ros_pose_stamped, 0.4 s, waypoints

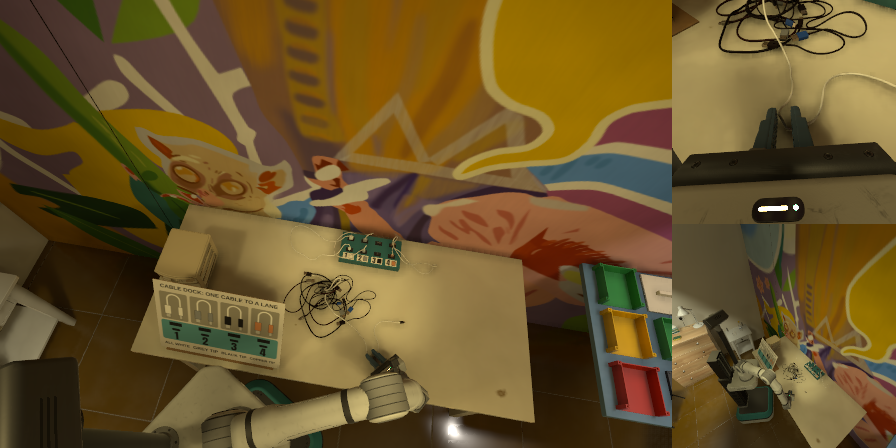R 518 -159 762, 21 79 -58, 96 -26 0, 16. Base. Camera 173 -166 2194, 41 26 -87, 62 -78 6
pose: {position: {x: 0.5178, y: -0.1590, z: 0.7620}, orientation: {x: -0.705, y: -0.539, z: -0.366, w: 0.280}}
gripper: {position: 0.0162}
base: {forward: 0.0000, left: 0.0000, turn_left: 0.000}

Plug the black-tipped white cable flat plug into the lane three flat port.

pose: {position: {x: 0.5165, y: -0.1517, z: 0.8157}, orientation: {x: -0.614, y: -0.673, z: -0.326, w: 0.253}}
base: {forward: 0.0001, left: 0.0000, turn_left: 0.000}
